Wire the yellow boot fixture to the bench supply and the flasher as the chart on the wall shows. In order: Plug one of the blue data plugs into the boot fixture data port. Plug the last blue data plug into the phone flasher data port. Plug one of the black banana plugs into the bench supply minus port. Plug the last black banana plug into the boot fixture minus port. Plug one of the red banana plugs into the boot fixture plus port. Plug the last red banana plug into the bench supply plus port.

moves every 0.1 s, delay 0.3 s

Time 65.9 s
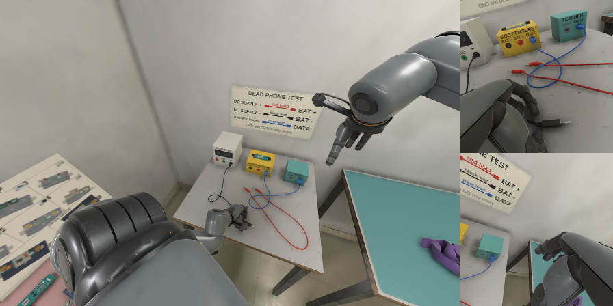C541 R575567336499600500571500570096t517487622i529606623m506607625r482607621e602528240 L517673334537592490479497402011t517473608i526434609m506457574r487459567e411601291 E546541

hold
Lt500498501i500503500
Lt500496501i500505500
hold
R501500500 L500502500i500505500e500499503
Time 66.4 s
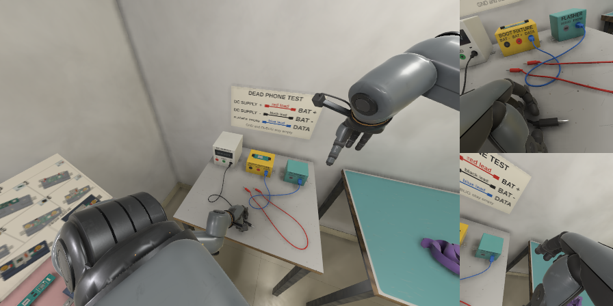C541 R575567336499600500571500570096t517487622i529606623m506607625r482607621e602528241 L517674334538592490479497402010t518472607i526435609m506457574r487459567e412601291 E546541

Li499505500
Lt499498500i499505500
R500500501 L499502501i499505500
Lt499497500i499505500
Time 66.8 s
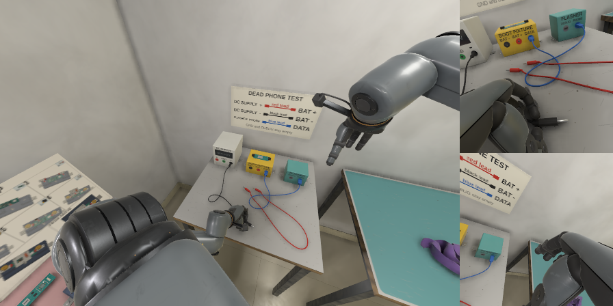C541 R576567336499600500571500570096t517487622i529606623m506607625r482607621e602528241 L517674334538592490479497402004t518469607i525440609m506457574r487459567e412601292 E546541

Lt499497501i499505500
Lt500501500i500501499
Lt500498499i500502498r500500499
Lt501495498i500504497m500500497r500500497
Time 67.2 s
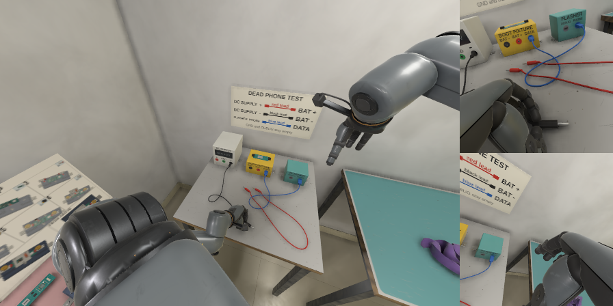C541 R575567336499600500571500570096t517487622i529606623m506607625r482607621e602528241 L517674334538592490479497402000t518467607i525446609m506457574r487459567e412601292 E546541

Lt500493498i499505497
Lm500500497r500500497
Lt500494498i499506497m500500497r500500497
Lm500500497
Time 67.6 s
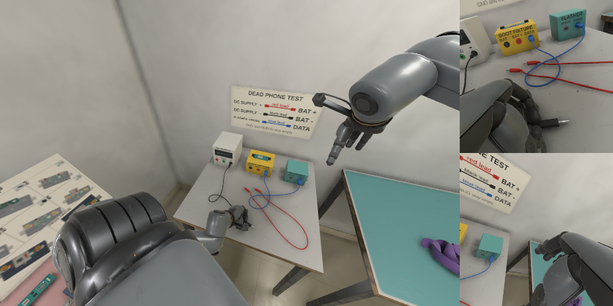C541 R575567336499600500571500570096t517487622i529606623m506607625r482607621e602528241 L517674334538592490479497402000t518466607i524448608m506457572r487459564e412601292 E546541

Lm500500497r500500497
Lt501494498i500506496m500500497
Lm500500497r500500497
hold
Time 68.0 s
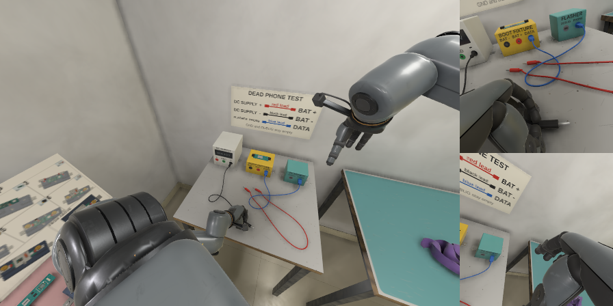C541 R575567336499600500571500570096t517487622i529606623m506607625r482607621e602528241 L517674334538592490479497402000t517465606i524448609m506456569r487459561e412601292 E546541

Lm500500497r500499498
L499499500
L499496500
L500492500t501495499i499506497m500499499r500499499
L500490500t501497499i500504498
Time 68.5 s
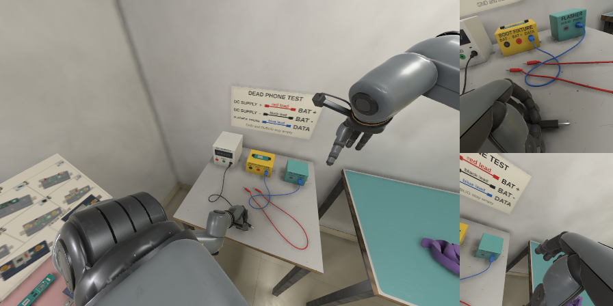C541 R575567336499600500571500570096t517487622i529606623m506607625r482607621e602528241 L517674334538592490479497402000t517465606i524448608m506456565r487459558e412601292 E546541

L500489500t501498500i500503499m500499501r500499500
L500489500i500504498m500500502r500500501
L500493500r500500502
Lt501497499m500500502r500501502
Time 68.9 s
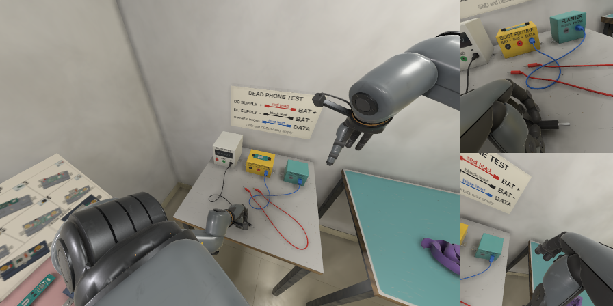C541 R575567336499600500571500570096t517487622i529606623m506607625r482607621e602528240 L517670334537592490479497402000t517465607i524448609m506456563r486458557e410599292 E546541

hold
hold
L501485506499495501500
L502471512497488502500e504501509
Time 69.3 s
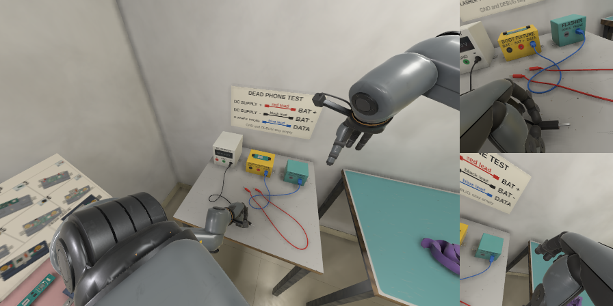C541 R575567336499600500571500570096t517487622i529606623m506607625r482607621e602528240 L517668334538592490479497402000t517465607i524448609m506456566r487458559e410599293 E546541

L503468516495482504500t501496499e510507511
L502471520494478505500i500505497e519516510
L502480522493475505500t501495498m500500499r500499499e527523509
L502491522491473504500t501494498i499506497m500500498r500499498e533526508
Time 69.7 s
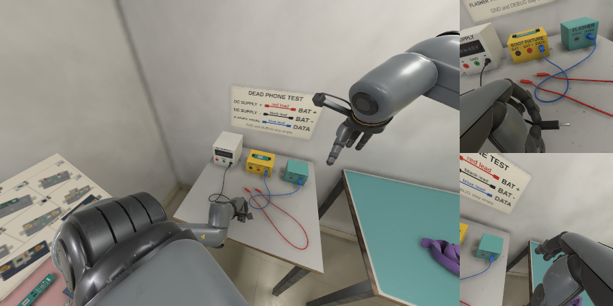C541 R575567336499600500571500570096t517487622i529606623m506607625r482607621e602528240 L517659339536593492496493400000t517465607i524448609m506455566r487458559e412600296 E546541

L502498523491472503500t502493497i500507496e537526507
L502502523491472502500t502493497m500500498e538523506
L501504523490472501500t502493497i499508495r500500499e537520505
L501505523490473500500e537517505
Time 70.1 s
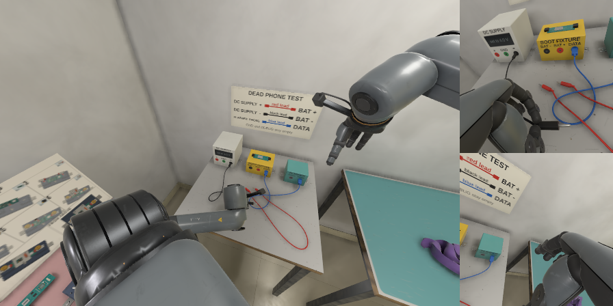C541 R575567336499600500571500570096t517487622i529606623m506607625r482607621e602528240 L518653349534594494535481408000t516464607i524449609m506455565r486457557e425610299 E546541

L501505523491473499500e536514505
L501505522491473498500e534510505
L500505522491473497500e532508505
L500505522492473496500e531506505
